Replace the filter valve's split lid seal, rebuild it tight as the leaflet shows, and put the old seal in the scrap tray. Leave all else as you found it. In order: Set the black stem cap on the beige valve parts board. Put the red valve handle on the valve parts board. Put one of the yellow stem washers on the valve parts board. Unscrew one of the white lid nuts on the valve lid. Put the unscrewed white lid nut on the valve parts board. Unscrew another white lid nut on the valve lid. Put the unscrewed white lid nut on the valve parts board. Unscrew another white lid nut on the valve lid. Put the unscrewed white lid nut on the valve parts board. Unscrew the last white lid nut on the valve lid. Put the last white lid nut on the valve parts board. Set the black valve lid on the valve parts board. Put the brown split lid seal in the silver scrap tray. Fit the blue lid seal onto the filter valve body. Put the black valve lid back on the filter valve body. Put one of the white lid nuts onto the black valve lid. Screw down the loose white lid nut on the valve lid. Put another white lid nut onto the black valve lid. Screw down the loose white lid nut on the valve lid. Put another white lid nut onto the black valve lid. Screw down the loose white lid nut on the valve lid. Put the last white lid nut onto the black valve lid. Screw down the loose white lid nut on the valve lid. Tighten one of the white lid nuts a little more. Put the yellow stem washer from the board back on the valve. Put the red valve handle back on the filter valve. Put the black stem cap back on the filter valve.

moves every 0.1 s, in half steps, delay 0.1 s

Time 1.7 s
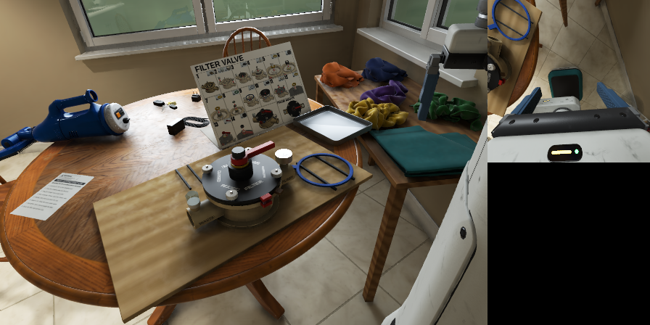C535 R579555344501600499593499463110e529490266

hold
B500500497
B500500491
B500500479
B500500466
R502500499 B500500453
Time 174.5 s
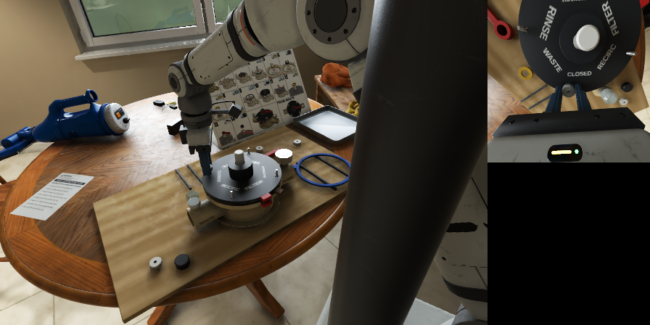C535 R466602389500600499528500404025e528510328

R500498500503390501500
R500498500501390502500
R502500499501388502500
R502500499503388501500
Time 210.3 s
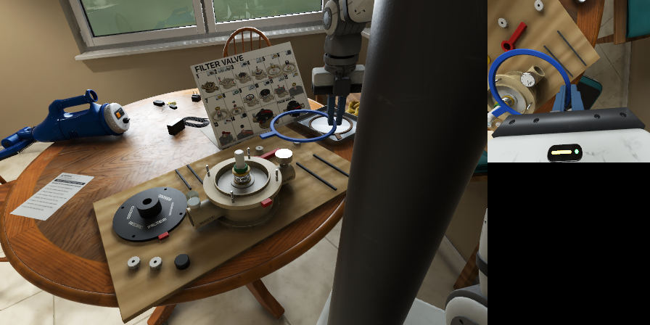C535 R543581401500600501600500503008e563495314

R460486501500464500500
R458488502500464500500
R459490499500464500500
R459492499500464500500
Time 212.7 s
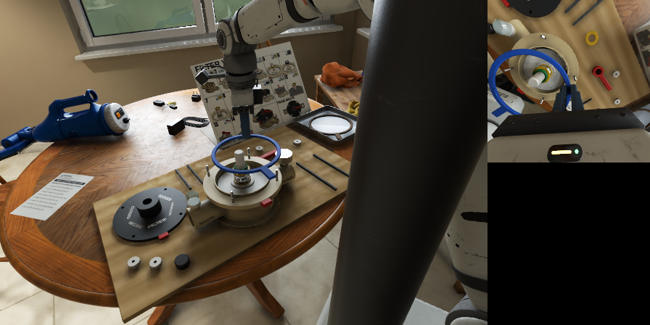C535 R489589401500600500488500599008e540505328

R464522501500464500500
R466524500500466500500
R470526500501466502500
R475524500501468502500
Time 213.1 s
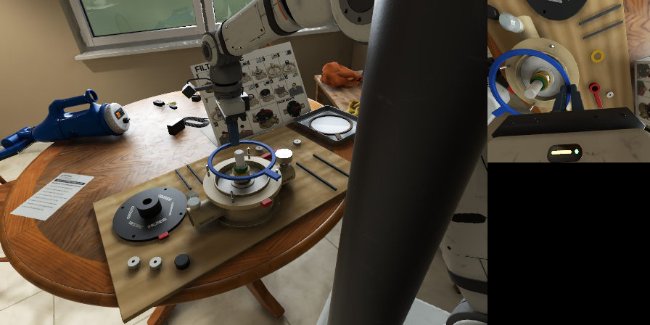C535 R482593401500600500465500594008e535508331

R487516500500482500500
R496506500
R500498500500500500500
R502498499
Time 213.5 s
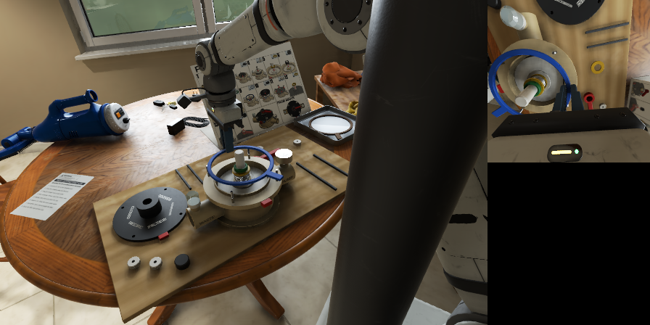C535 R480596401500600500455500589008e534509332

R500502500
R502510499
R501520497503500501500
R501530497
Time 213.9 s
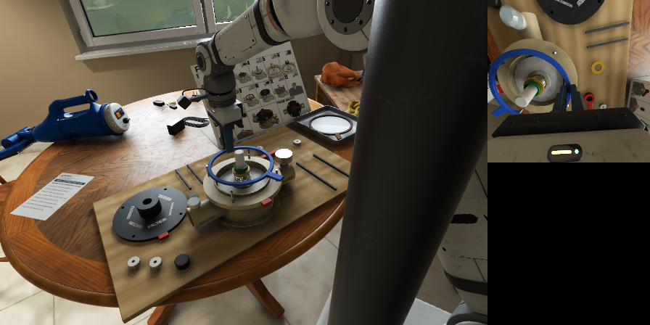C535 R480598401500600501454499589008e534510332

R501534497503500501500
R500530500503500501500
R500520500
R500510500
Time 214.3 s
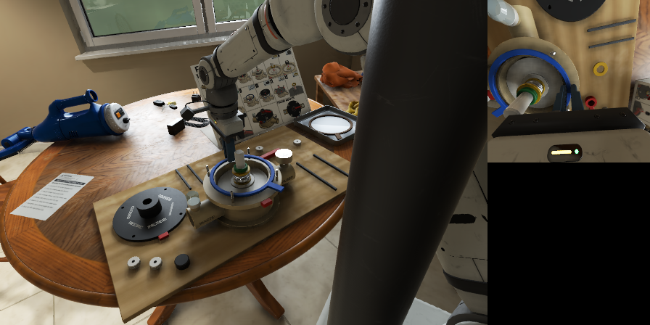C535 R480604401499600503454497589008e533510332

hold
hold
R500500500501500502514
R500500500501500502509
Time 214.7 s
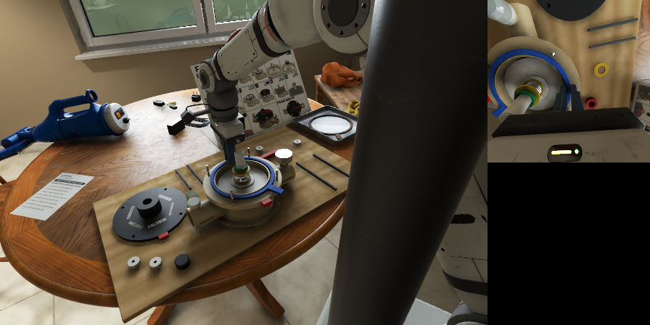C535 R480605401499600503454497589008e533510332

hold
hold
hold
hold
R496478497496514497540
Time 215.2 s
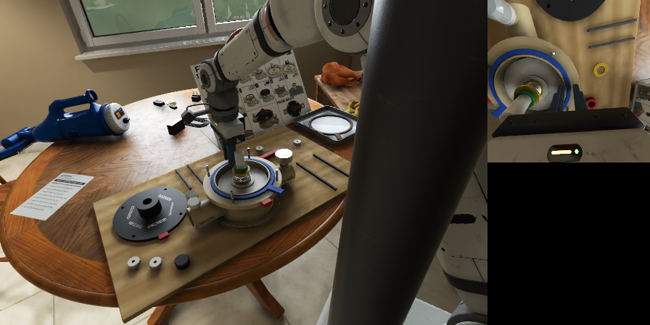C535 R480604401499600503456497590017e533510332

R490456494494526497540
R474450489495532498540
R458458486497536499540
R445474482500538500540
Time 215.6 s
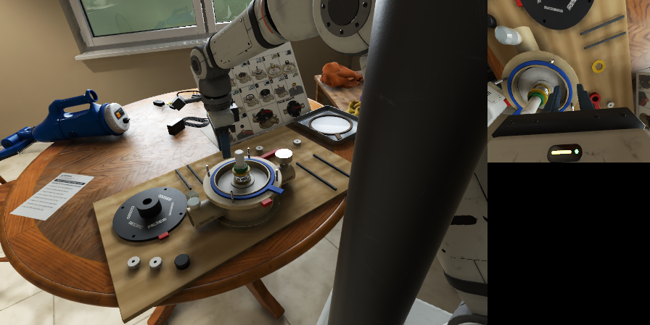C535 R475595399500600500476500597040e531510331

R440488478500538500540
R438500477498536501532
R436506478498536501500
R439512479500536500500
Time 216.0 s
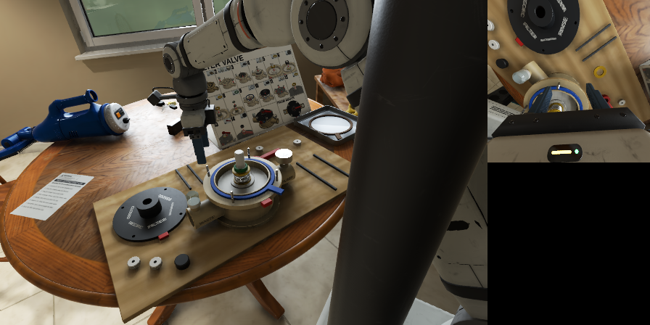C535 R459595393500600500508500600081e525514331

R439516479500536500500
R440520478500538500500
R441522479500538500500
R440524478498536501500
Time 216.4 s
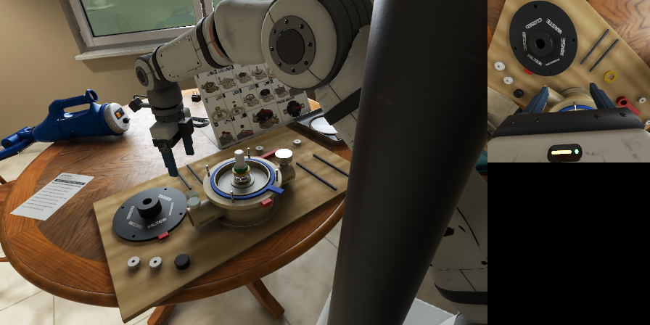C535 R446599389501600500536500593081e516519331

R441526479498536501500
R442528481500536500500
R444530480500536500500
R446534479501538502500
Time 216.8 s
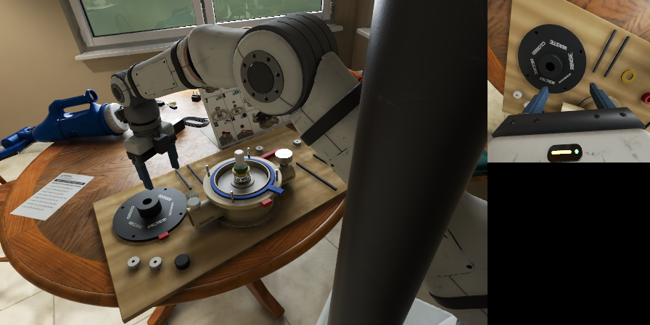C535 R435605385501600500557500582081e508527331

R448536480501536502500
R457536484500532500500
R467534488500528500500
R481520494500518500500
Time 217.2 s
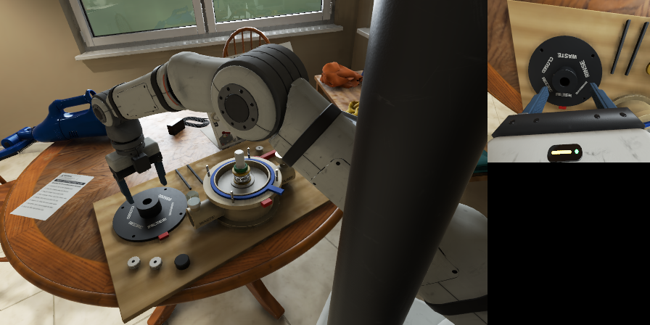C535 R426613381501600500576499565081e501534331

R495506498
R500500500
hold
R500502500
R502510499
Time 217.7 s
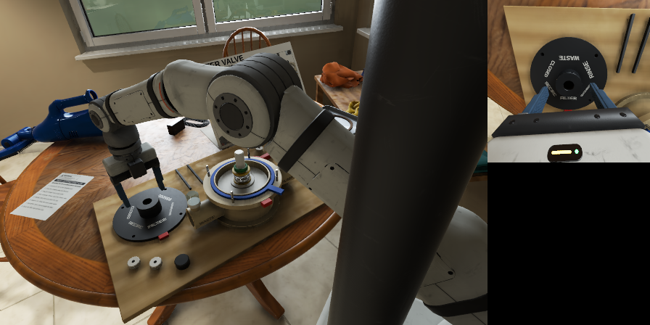C535 R425613381500600500578500563081e500535331

R504522498
R502534499
R500538500
R500534500
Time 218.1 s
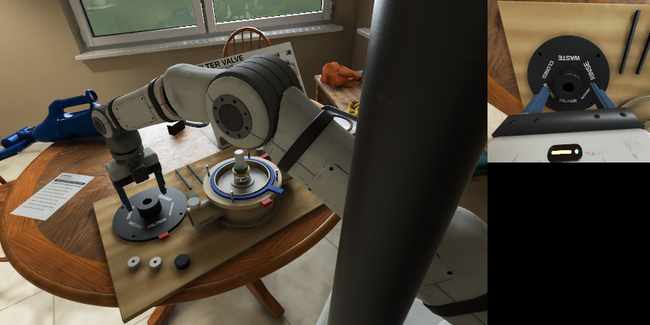C535 R425619381500600500578500563081e499536332

R502522499499500503500
R500510500
hold
hold
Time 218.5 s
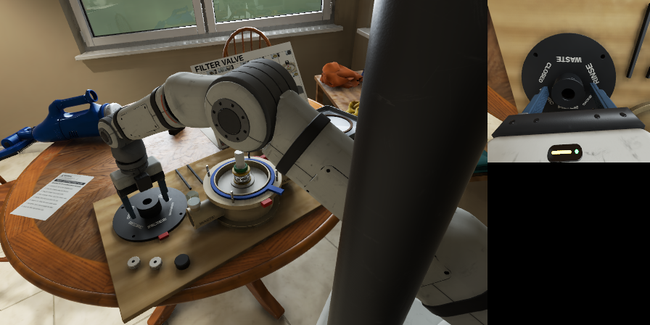C535 R425623381499600500578501563081e499537332

R501500502500500500466
hold
R500500500
hold
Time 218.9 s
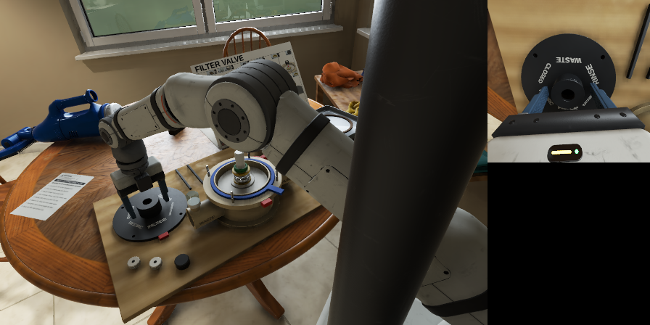C535 R425624381499600500578501563069e499537332

hold
hold
hold
hold
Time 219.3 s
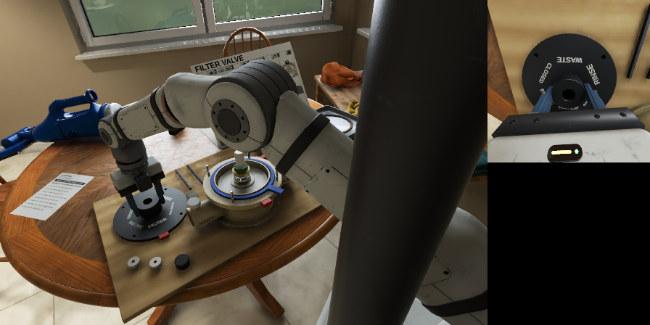C535 R425623381499600500578501563058e499537332

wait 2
R500476500
R503452501
R506420499
R512402501
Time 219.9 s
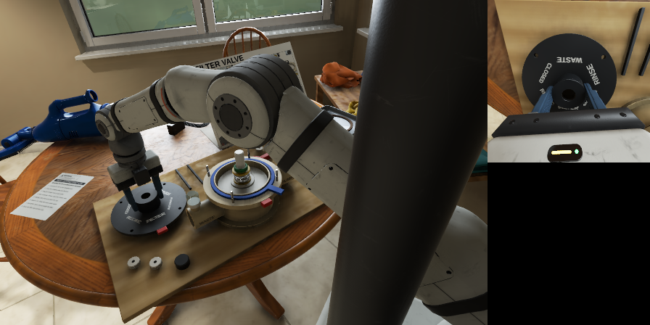C535 R426614381499600500578501563058e501534331

R522394502
R538400502
R554408503
R565416503
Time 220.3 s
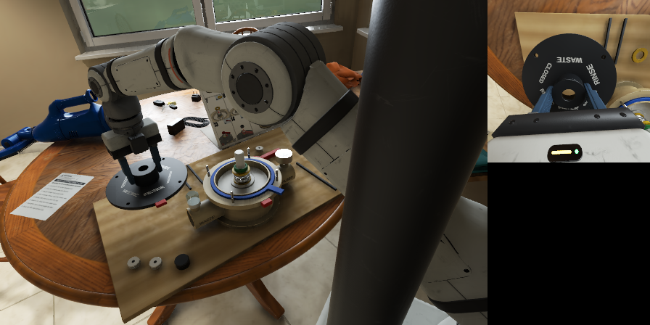C535 R434593381499600500578501563058e509523328

R576428502500498500500
R588440503
R595452503
R600462505
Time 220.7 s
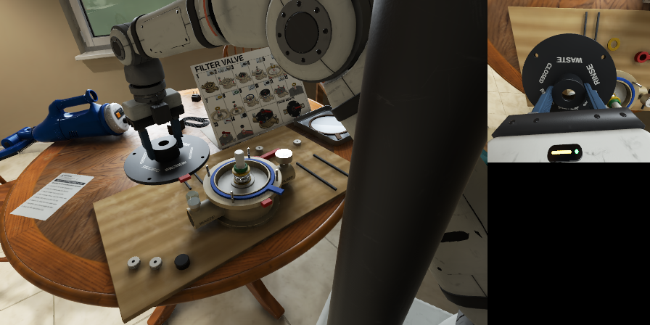C535 R452580382499600500577501564058e523510323

R605474505
R607484504
R605496505
R600506505501500497500
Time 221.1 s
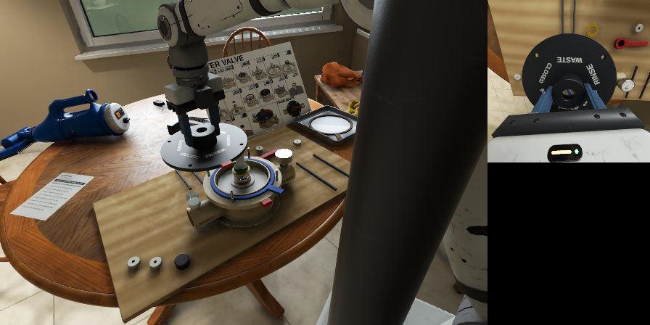C535 R478577383499600500577501564058e538501318

R579514503
R553518501
R525514500
R509504500
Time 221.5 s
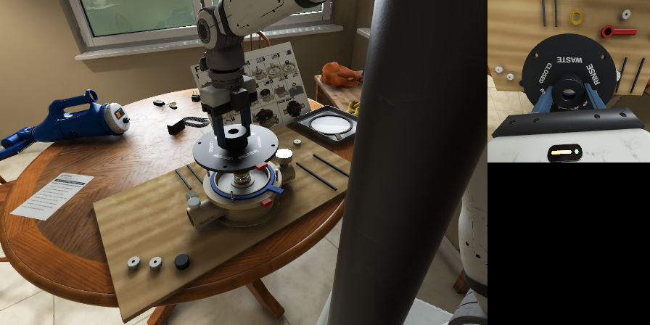C535 R488580384500600500577500564058e545498315

hold
hold
R500510500
R501522502
R501534502
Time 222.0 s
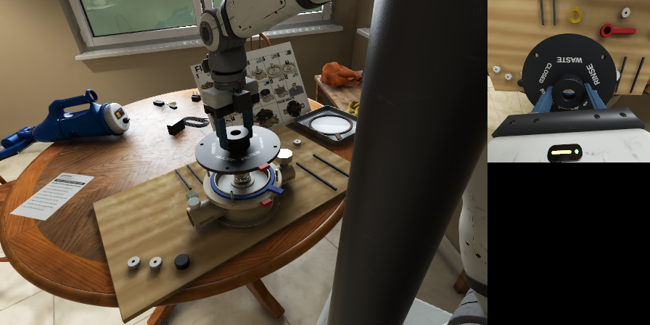C535 R488583384500600500577500564058e544499315

R502542499
R502544499
R500542500
R500532500
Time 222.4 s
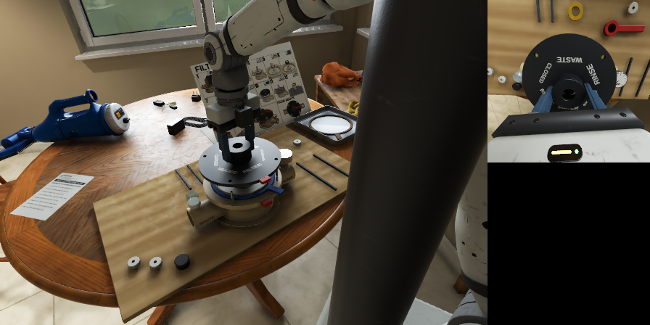C535 R488592384500600500577500564058e542500318

R499522498
R500510500
hold
hold
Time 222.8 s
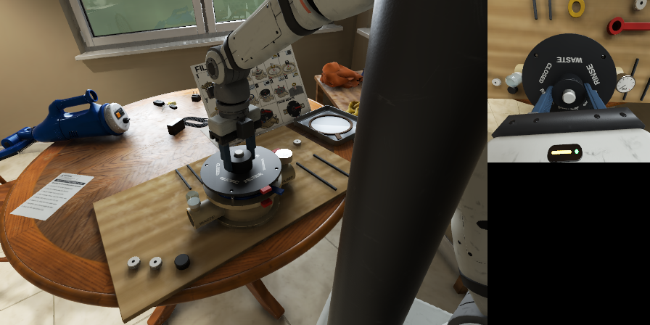C535 R488596384500600500577500564058e542500319

R500512500
R500524500
R500524500
R500516500
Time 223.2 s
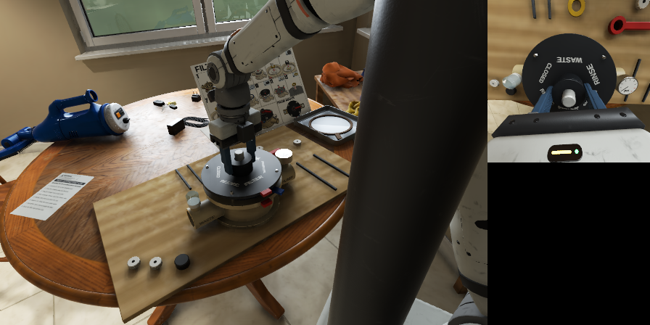C535 R488600384500600500577500564058e541501320

hold
R500500500
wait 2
R499500498500502500514
R499500498500502500512
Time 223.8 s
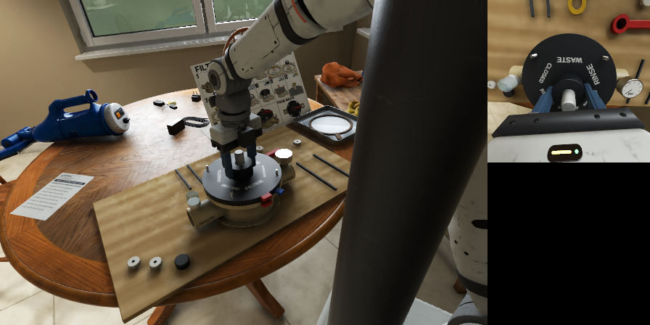C535 R488601384500600500577500564058e541501320

R500500500
hold
hold
hold
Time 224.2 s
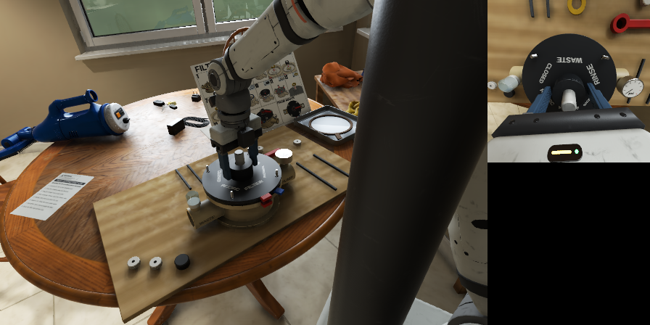C535 R488601384500600500578500563070e541501320

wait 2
R500474500500496500500
R500446500500492500474
R499418498500488500500
R494404494500488500500
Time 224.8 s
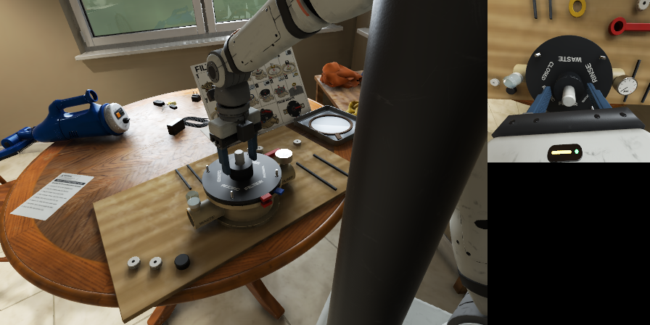C535 R488593384500600500575500566068e543500317

R478406480500486500500
R460424464500486500500
R440466448500486500500
R429506436500486500500
